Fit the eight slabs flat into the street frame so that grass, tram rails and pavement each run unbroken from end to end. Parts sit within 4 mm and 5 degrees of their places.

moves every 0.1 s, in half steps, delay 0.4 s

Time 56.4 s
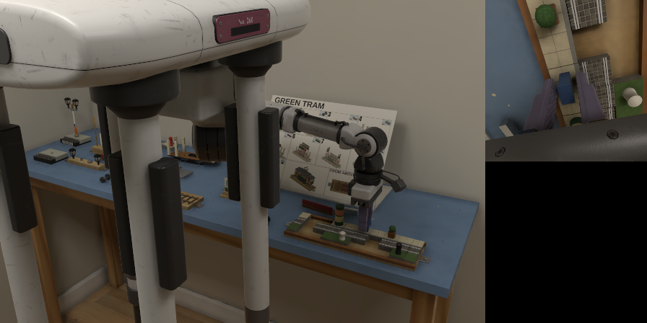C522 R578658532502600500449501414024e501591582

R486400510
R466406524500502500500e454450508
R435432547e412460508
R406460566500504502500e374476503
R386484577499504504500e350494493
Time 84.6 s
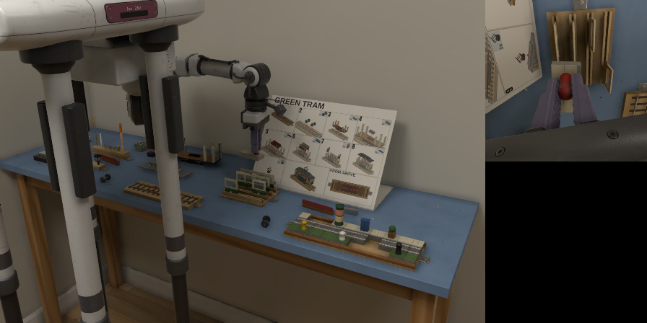C522 R511631603500600500464500407014e435570652

R585500385498496498500e639496432
R585502385500494498500
R584506389500494500500
R577514400
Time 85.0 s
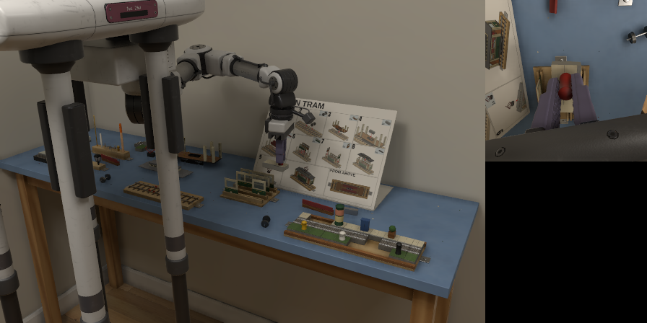C522 R526631583499600501467500406014e468567646

R564526418498496498500e576518432
R541552449498498498500e549524452
R522574475e525534477
R507590495e511544493
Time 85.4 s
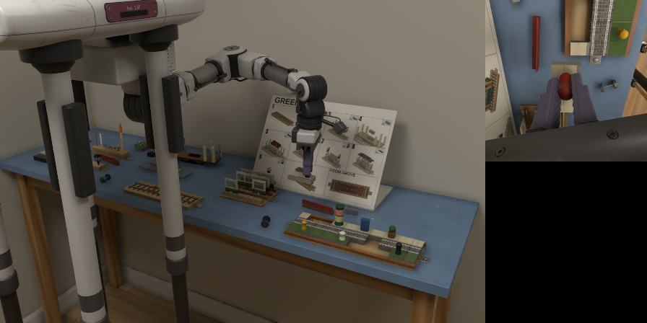C522 R545631557500600501470501404014e494567631

R500584500
R498554502
hold
hold
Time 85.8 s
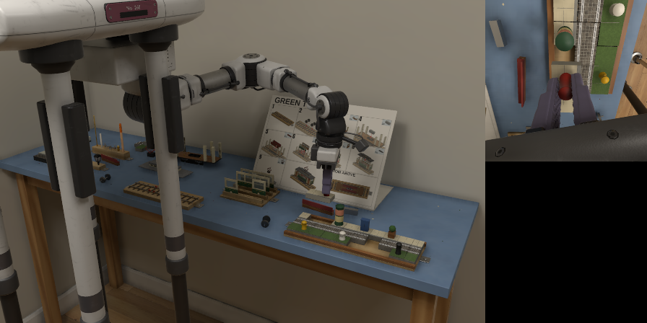C522 R554638545500600500472500404014e506572620

hold
R500500500
R502502500
R504506503498500498500
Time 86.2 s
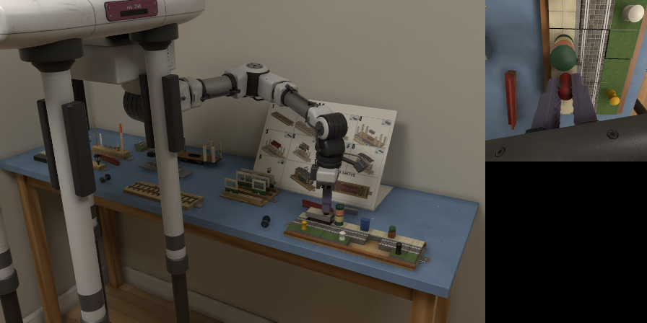C522 R554652545500600500472500404014e507578620

R503510505499500496500
R501512504
R502512502
R500512500
R500512500
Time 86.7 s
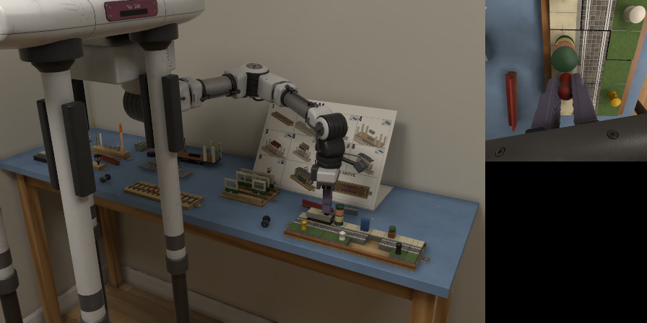C522 R555653545501600499472499404014e507579620

R500512500
R500512500
R500512500
R500510500
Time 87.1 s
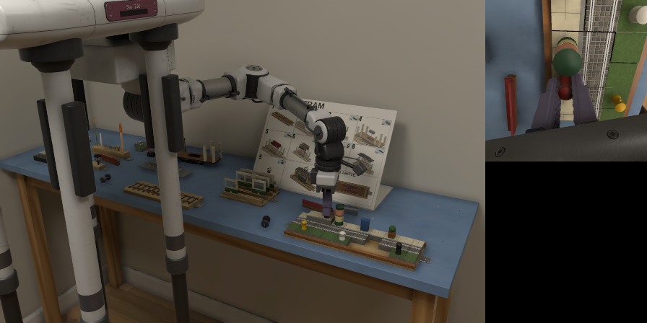C522 R555655545502600499472500404014e506580621

R500508500
hold
hold
R500500500
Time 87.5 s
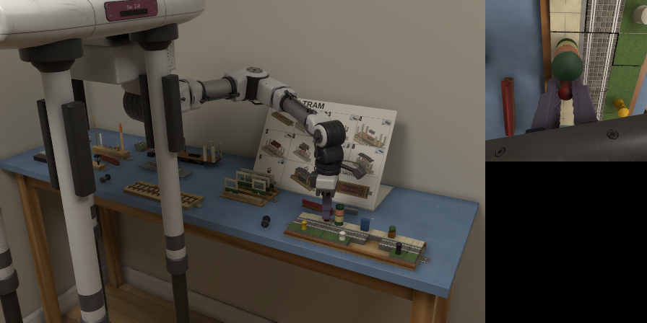C522 R555657545502600499472500404014e506582621

hold
hold
hold
R500500500500500500511
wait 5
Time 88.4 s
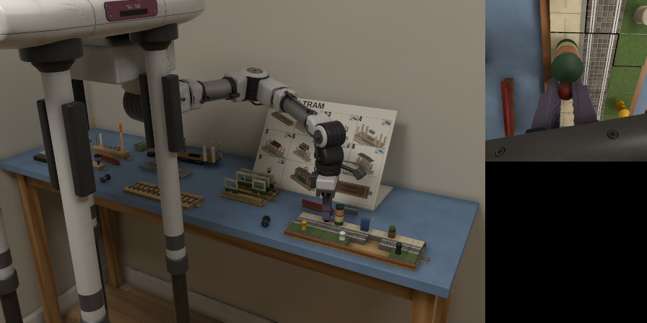C522 R555658545502600499472500404014e506582621

R500466500
R498430502498500500513
R490406513498496500500e481450520
R478410529500492500500e470446528
R457432559502486500500e444454551
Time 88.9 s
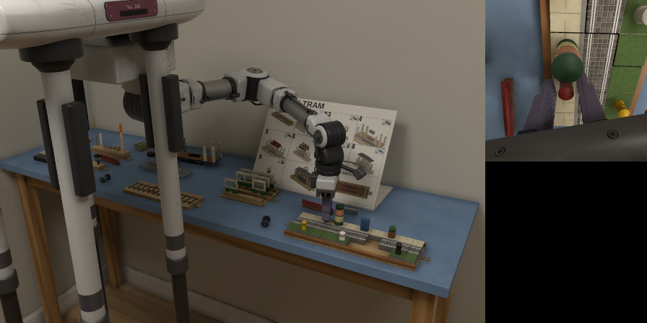C522 R555657545502600499472500404025e506582621

R436460584500482500500e415474573
R421482602500478502500e396484580
R418492608500478502500
R418498610502478502500
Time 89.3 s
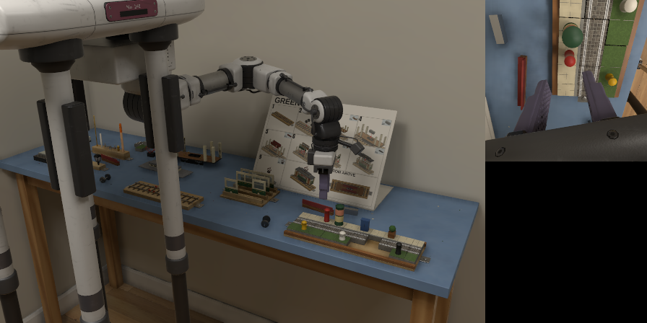C522 R552640549502600499475500403038e503574624

R416500609500478502500e364498562
R416502609500478502500e358496551
R416502607500478502500e351494540
R414502607502478502500e347496527
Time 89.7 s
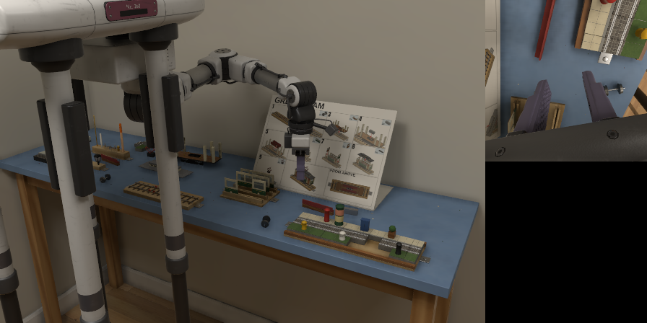C522 R537636569502600499489499401038e484570639

R415500605502478500500e345496513
R413500605500478500500e343500498
R413500603500478502500e348502487
R411502603500478502500e352498473
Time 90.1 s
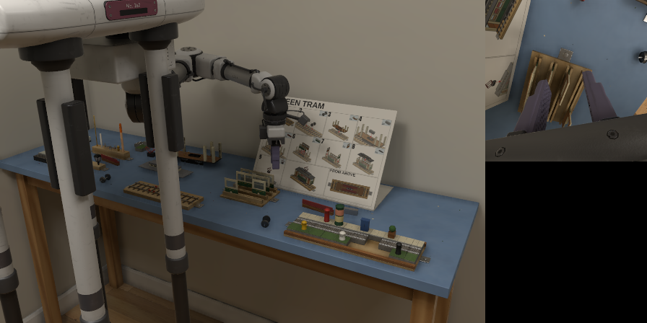C522 R520636591502600499505499400038e455569650

R411502603500478502500
R409502602502478502500
R409502600502478500500e382502447
R409502600500478500500e393498443
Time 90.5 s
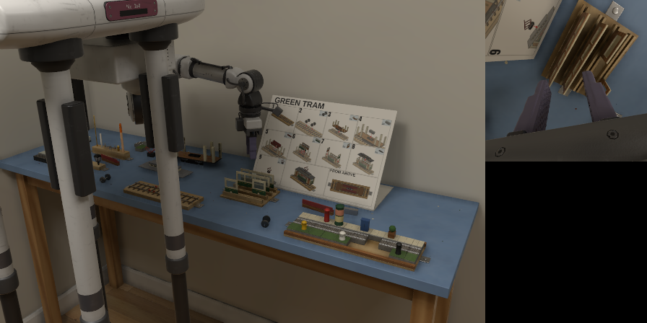C522 R505636609502600499518499402038e424569651

R407502600500478500500
R408502598500478502500
R406502596502478502500e429500446
R406502598502478502500e444498452
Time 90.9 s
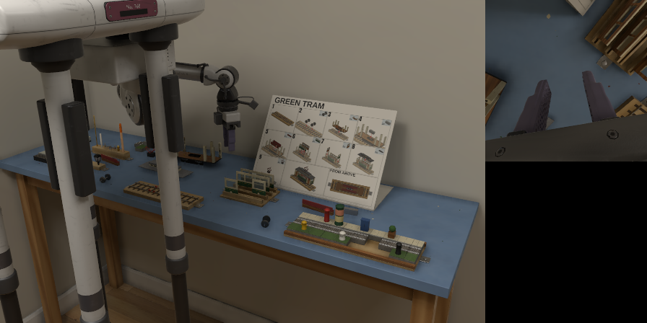C522 R485637632502600500534499406038e397570642

R404502598502478500500e454498455
R406502598500478500500e461504462
R406502598500478500500e470506470
R406502596500478500500e481504479
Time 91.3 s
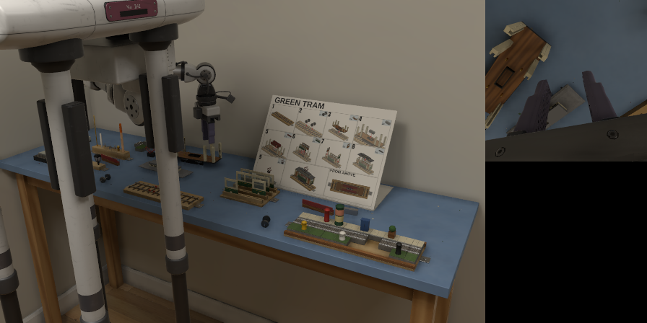C522 R466637652501600500548499412038e380571631

R404502596502478502500
R404502598502478502500
R406502598502478500500e502506502
R406502598500478500500e507508509
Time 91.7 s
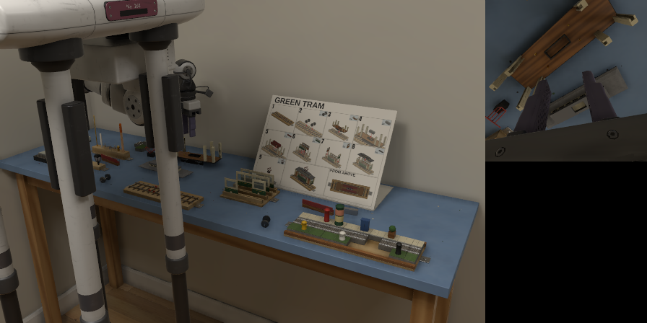C522 R449637669501600500560499420038e371571623

R405500600502480500500e514506516
R405502600502480502500e523506525
R408504598502478502500e530506530
R415500589502480502500
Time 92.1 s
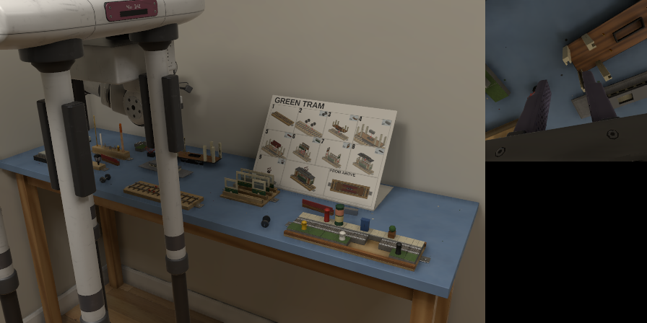C522 R427638691501600500572499431038e370573621

R429502577502484500500
R457500549502490500500
hold
hold
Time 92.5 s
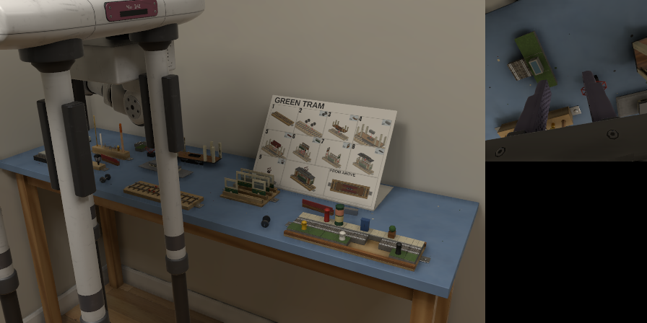C522 R408639710500600500582499442038e374574625

hold
hold
R499534494500498500500
R496566487500494500500e489530492
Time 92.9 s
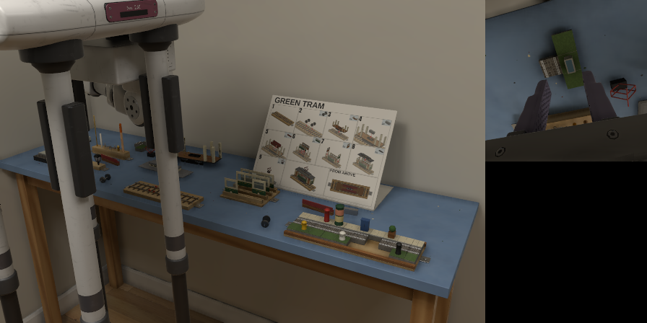C522 R400639718501600500585499447038e379576630

R496588483e488538488
R497584490500496500490e496536497
R499574494
R498556498500498500500
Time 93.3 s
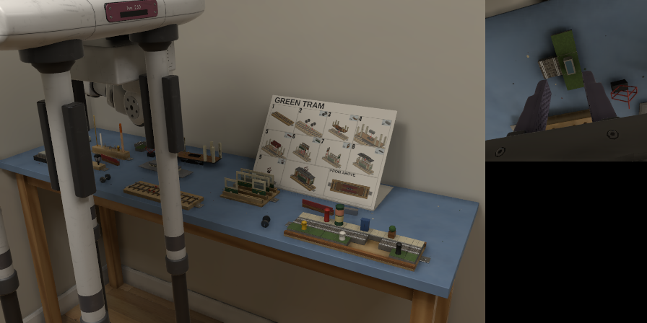C522 R400643717500600500585500448038e378577630

R500530500
R500512500
hold
hold
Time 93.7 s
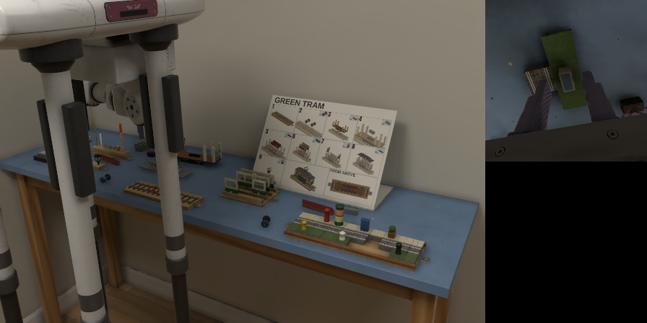C522 R400657715500600500587500450037e377585629

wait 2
R500456500500500500510
R500414500
R500384500
R500394498
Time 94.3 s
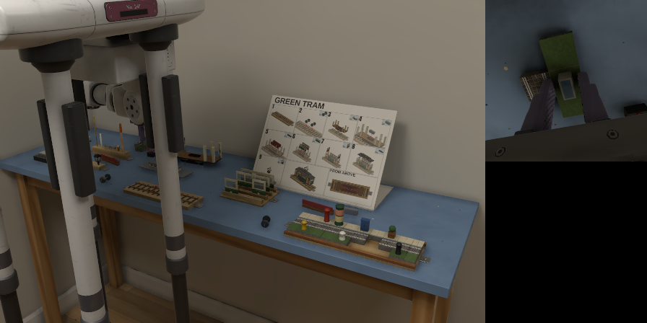C522 R400661715500600500587500451028e377587629

R500430500
hold
hold
hold
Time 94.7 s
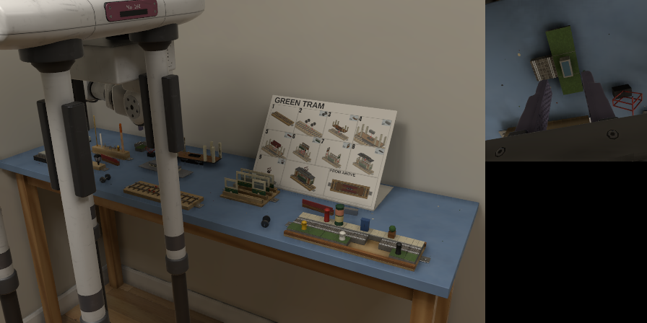C522 R400645715500600500587500451038e376581628

hold
hold
R500534500
R500568500
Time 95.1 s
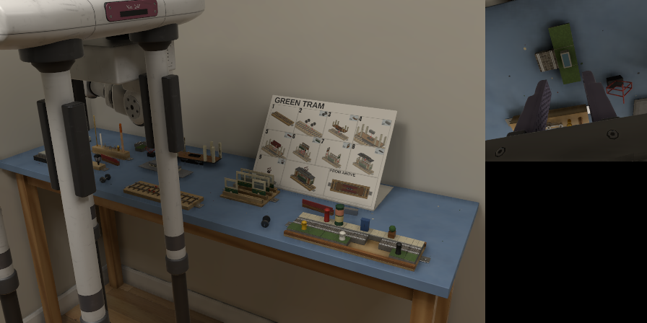C522 R400639715500600500587500451038e376577628

R500590500
R500584502500500500490
R500572500
R500556500
R500532500
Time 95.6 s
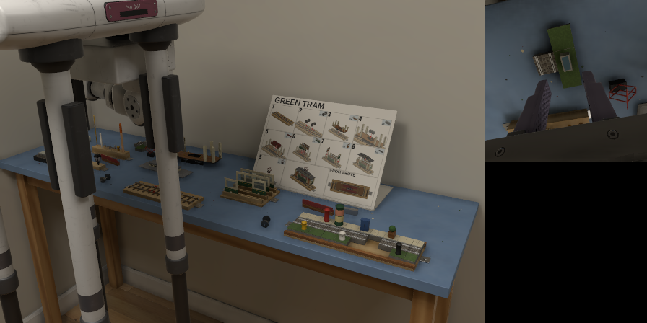C522 R400645715500600500587500451038e376581628

hold
hold
hold
hold
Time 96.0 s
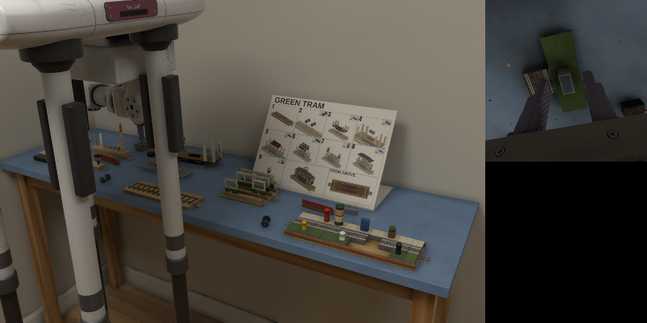C522 R400658715500600500587500451038e377589629

hold
R500458500500500500510
R500414500
R498384500
R498394498
R500432500
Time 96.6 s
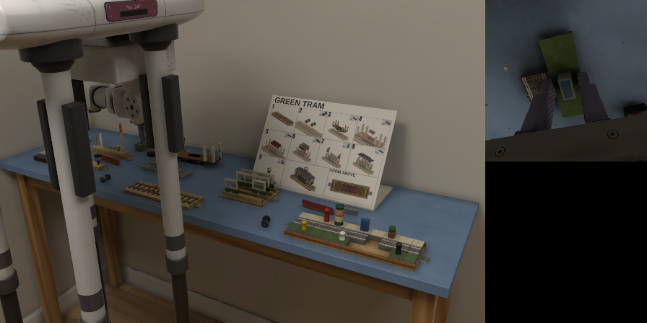C522 R400661715500600500587500451028e377590629

R502472500
hold
hold
hold
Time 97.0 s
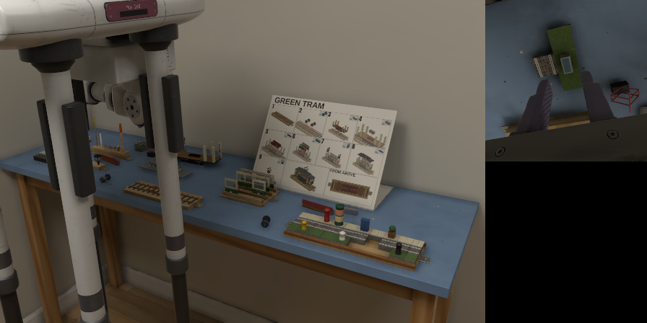C522 R399642715500600500587500451038e376582628

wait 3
R500536500
R498570500
R498590500
R500584502500500500490
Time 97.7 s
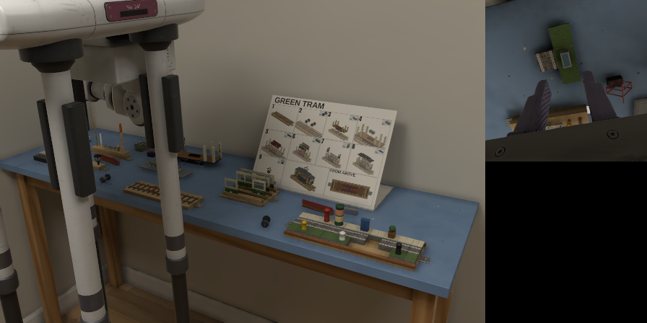C522 R400639715500600500587500451038e376580628

R500572500
R500556500
R498532500
hold
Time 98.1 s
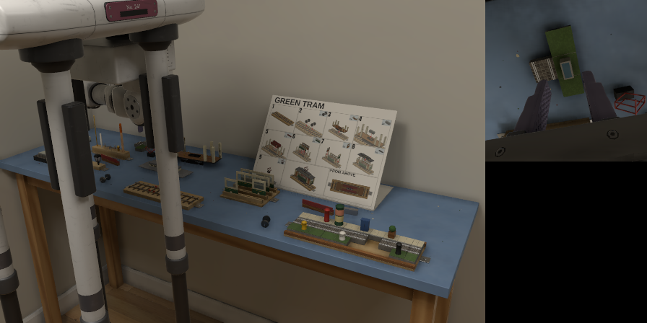C522 R399650715500600500587500451038e376586628

R500500500
hold
hold
hold
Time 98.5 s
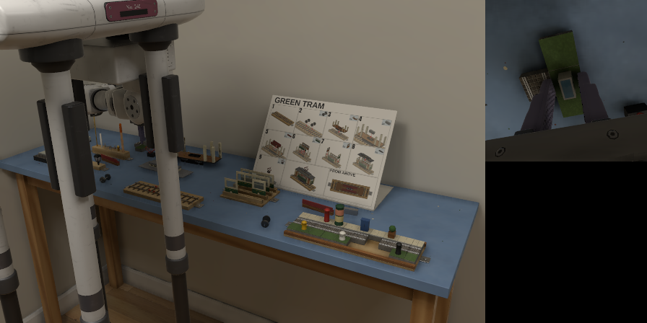C522 R399661715500600500587500451028e378593628

hold
R500456500500500500510
R500412500
R500384500
R500394498
R502432500
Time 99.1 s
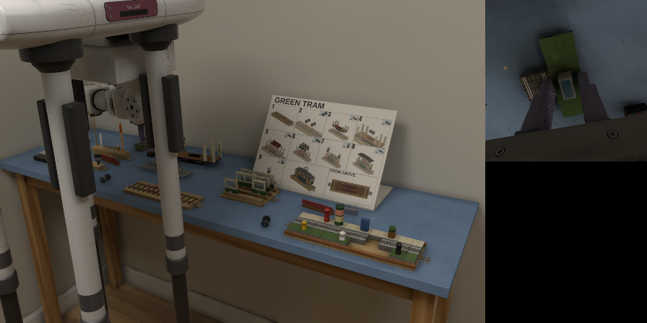C522 R399661715500600500587500451028e377593628

R500472500
hold
hold
hold
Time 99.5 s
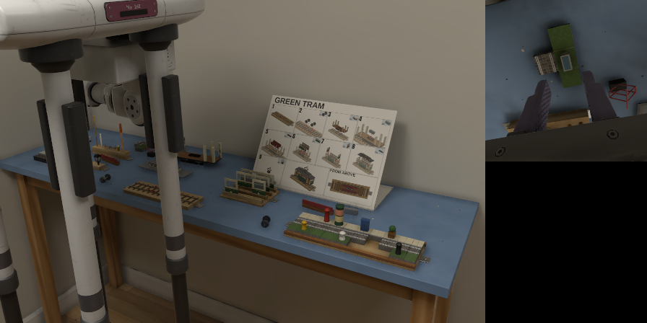C522 R399640715500600500587500451038e376585628

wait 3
R500534500
R500568500
R500592500
R500586502500500502490
R500572500
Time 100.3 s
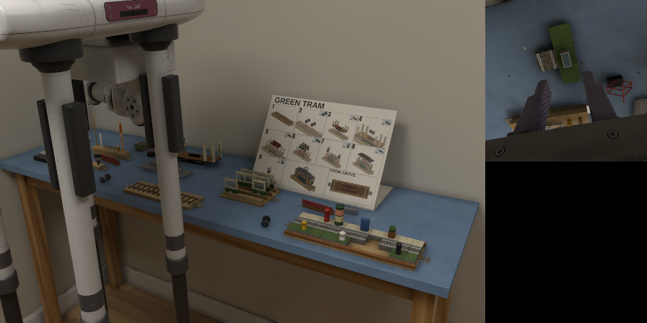C522 R399639715500600500587500451038e376583628

R500556500
R500532500
hold
R500500500
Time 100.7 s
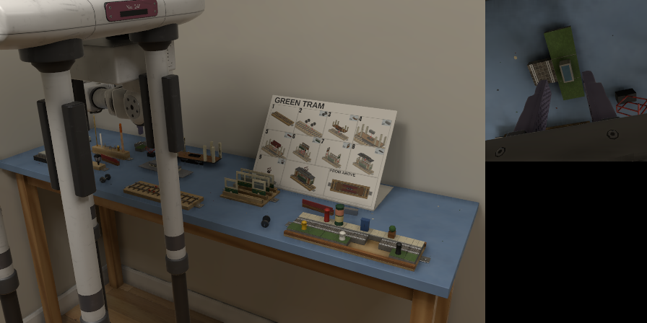C522 R399654715500600499587500451038e377592628

hold
hold
hold
hold
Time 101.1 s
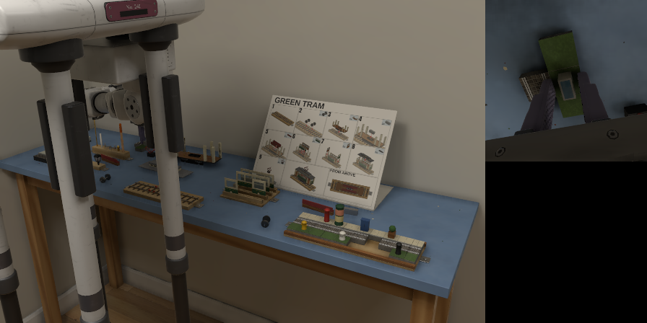C522 R399661715499600499587500451028e378596628

R500456500500500498510
R500412500
R498382500
R500394498
R502432500
R502472500
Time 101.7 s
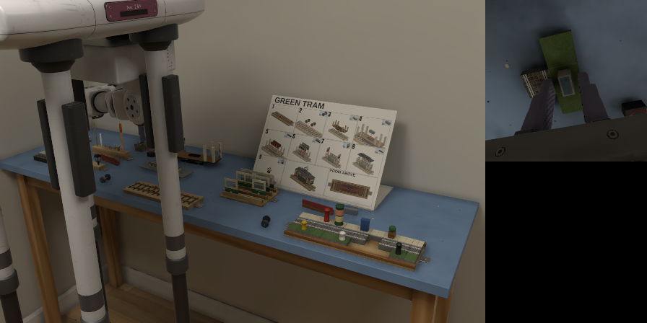C522 R400656715500600500587500451028e378595628

hold
hold
hold
hold
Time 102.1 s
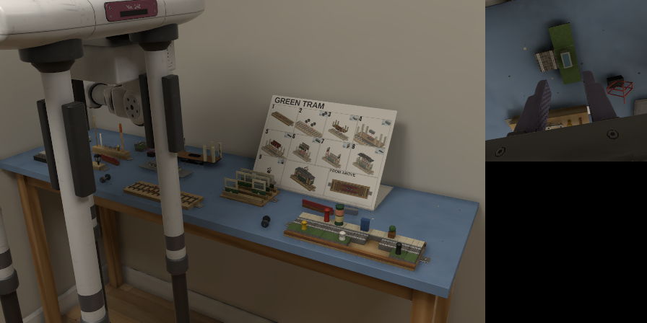C522 R400639715500600500587500451038e376586628

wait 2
R500536500
R500570502
R500592500
R500584502502500502490
R500572500
R500556500500500500500
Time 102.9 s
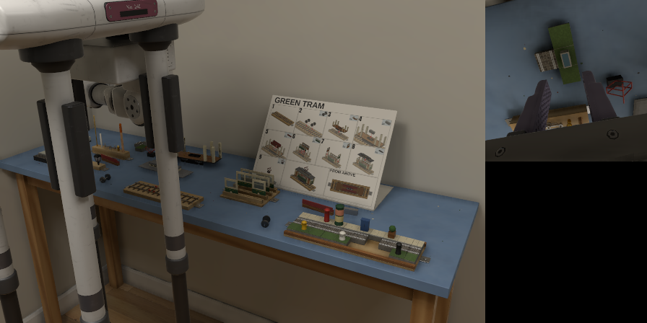C522 R400639715500600500587500451038e376587628

R500532500
hold
hold
hold
